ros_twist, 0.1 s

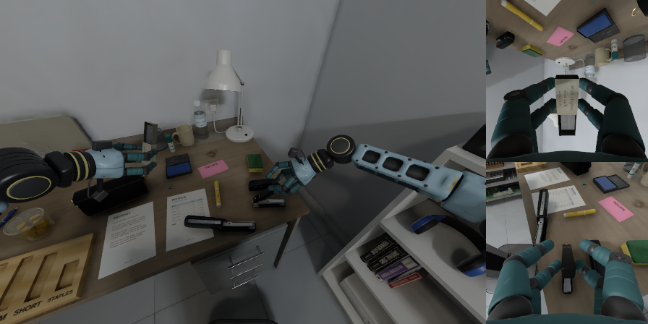R 494 -102 121, -1 77 -64, 100 1 0, 35, tips 18 -26 131, 19 26 131, -19 19 133, -19 -15 132. L 491 272 243, 79 -37 -49, 43 90 1, 29, tips 19 22 131, 19 -23 131, -19 -22 131, -19 23 131. Base. Head 0 42. Camera 136 0 541, 74 0 -67, 0 -100 0

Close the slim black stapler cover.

right_twist: {linear: {x: 0.003, y: -0.056, z: -0.097}, angular: {x: 0.00, y: 0.00, z: 0.00}}
right_gripper: {position: 0.035}
right_thumb: {thumb_x: 0.000, thumb_y: 0.000, thumb_z: 0.000}
right_index: {index_x: 0.000, index_y: 0.000, index_z: 0.000}
right_middle: {middle_x: 0.000, middle_y: 0.000, middle_z: 0.000}
right_ring: {ring_x: 0.000, ring_y: 0.000, ring_z: 0.000}
left_twist: {linear: {x: 0.000, y: 0.000, z: 0.000}, angular: {x: 0.00, y: 0.00, z: 0.00}}
left_gripper: {position: 0.014}
left_thumb: {thumb_x: 0.000, thumb_y: 0.000, thumb_z: 0.000}
left_index: {index_x: 0.000, index_y: 0.000, index_z: 0.000}
left_middle: {middle_x: 0.000, middle_y: 0.000, middle_z: 0.000}
left_ring: {ring_x: 0.000, ring_y: 0.000, ring_z: 0.000}
cmd_vel: {linear: {x: 0.000, y: 0.000}, angular: {z: 0.00}}
head: {pan: 0.00, tilt: 0.00}
